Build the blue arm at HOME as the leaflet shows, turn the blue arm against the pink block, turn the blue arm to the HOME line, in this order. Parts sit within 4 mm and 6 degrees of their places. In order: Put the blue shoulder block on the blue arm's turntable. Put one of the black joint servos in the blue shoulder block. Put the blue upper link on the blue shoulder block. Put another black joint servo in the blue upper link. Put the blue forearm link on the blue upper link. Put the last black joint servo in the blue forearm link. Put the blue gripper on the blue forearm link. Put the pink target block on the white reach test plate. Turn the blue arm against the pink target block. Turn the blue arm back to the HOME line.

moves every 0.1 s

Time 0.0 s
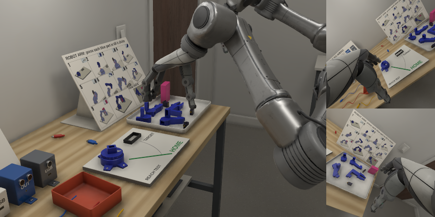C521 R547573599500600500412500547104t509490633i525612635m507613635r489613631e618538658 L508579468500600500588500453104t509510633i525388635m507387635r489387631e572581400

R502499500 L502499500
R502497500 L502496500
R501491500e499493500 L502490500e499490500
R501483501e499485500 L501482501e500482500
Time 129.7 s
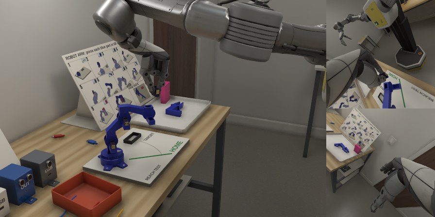C521 R600562664499600500402499520104t509490633i525612635m506613635r489613631e710519672 L497578487502600509417506444000t517461633i518440635m507451568r488454560e546529426

L495514482506519499500t505463481
L495515483506518500500t505463481
L495520489505516500500t505463481
L496525497503512500500t505463481
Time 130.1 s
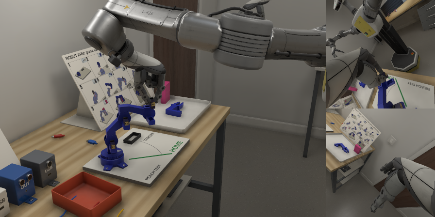C521 R600562664499600500402499520104t509490633i525612635m506613635r489613631e710519672 L494585482505598518406511467000t517461633i518440635m507451568r488454560e543533428

L497525504501507500500t505463481
L498519508t505463481e492508510
L500510505t505463481e494503507
L501502502t505463481
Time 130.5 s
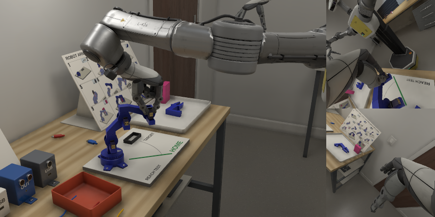C521 R599562664500600500402500520104t509490633i525612635m506613635r489613631e710519672 L493592484506598518405511471000t517461633i518440635m507451568r488454560e540537431

L501499499500500500500t505463481
L501500499t505463481
Lt505463481
L501499500t505463481
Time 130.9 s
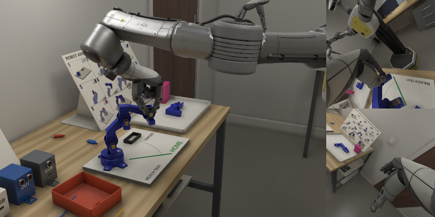C521 R600562664500600500402500520104t509490633i525612635m506613635r489613631e710519672 L493592484506598518405511471000t517461633i518440635m507451568r488454560e540537432

Lt505463481
L502498500t505463481
Lt505463481
Lt505463481
L501499500t505463481
Lt505463481
Lt505463481
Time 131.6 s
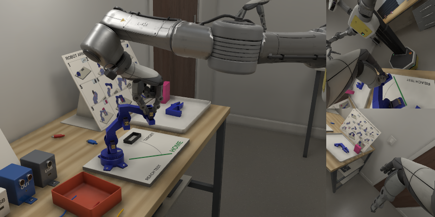C521 R600562664500600500402500520104t509490633i525612635m506613635r489613631e710519672 L493592484506598518405511471000t517461633i518440635m507451568r488454560e540537431

L501499500501500498500t505463481
L499499499503500493500t505463481
L497499499505500490500t505463481
L497500499505500489500t505463481e487508519
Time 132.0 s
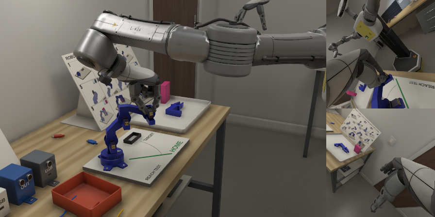C521 R600562664499600500402499520104t509490633i525612635m506613635r489613631e710519672 L493592484516596523407522471000t517461633i518440635m507451568r488454560e538539434

L498501499504500491500t505463481e491502517
L500502499t505463481
L502502499t505463481
L502502499t505463481
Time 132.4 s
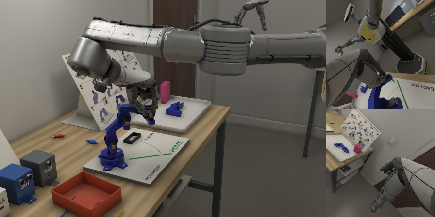C521 R600562664500600500402500520104t509490633i525612635m506613635r489613631e710519672 L492593484522594525408529472000t517461633i518440635m507451568r488454560e535540438

L501501498t505463481
L499500497t505463481
L499500496t505463481e497497505
L499500497t505463481
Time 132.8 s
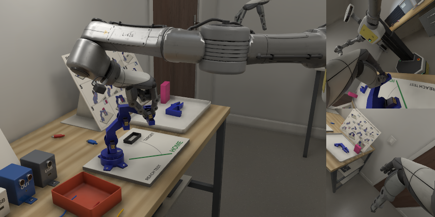C521 R600562664500600500402500520104t509490633i525612635m506613635r489613631e710519672 L492593483522594525408529472000t517461633i518440635m507451568r488454560e535539438

L500500498498500502500t505463481
L501501499496500504500t505463481
L502501501493500507500t505463481
L503502503490500509500t505463481
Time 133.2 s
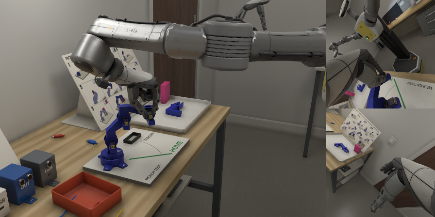C521 R600562664499600500402500520104t509490633i525612635m506613635r489613631e710519672 L493594483516597518407521471000t517461633i518440635m507451568r488454560e536538437

L504503504488500510500t505464481
L505504505488500511500t505464482
L504505505490500510500t505464482
L503506503493500507500t505464482
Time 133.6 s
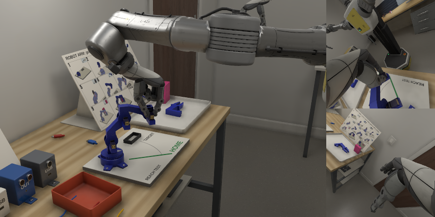C521 R600562664499600500402499520104t509490633i525612635m506613635r489613631e710519673 L494594485503600503405503469000t517461633i518440635m507451568r488454560e538534434

L501506502495500503500t505464482
Lt505464481
Lt505464482
Lt505464482
Lt505464482
L500503499498500500500t505464482e498498504
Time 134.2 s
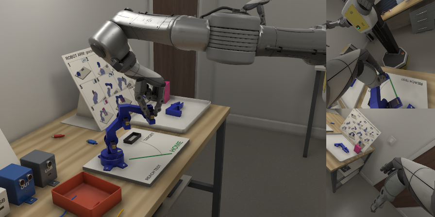C521 R600562664499600500402499520104t509490633i525612635m506613635r489613631e710519673 L494594485501600500405501469000t517461633i517440635m507451568r488454560e538534434

L500499500496499498500t505464482
L500497501494499497500t505464482
L500498500493501497500t505463481
L501499499492502498500t505463481
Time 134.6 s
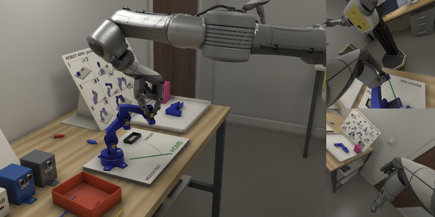C521 R600562664500600500402500520104t509490633i525612635m506613635r489613631e710519673 L493593486505600494405502468000t517461633i518440635m507451568r488454560e537533438

L501500498492503498500t505463481
L501502498493503498500t505463481
L501503498495502499500t505463481
L501505499496502499500t505463481
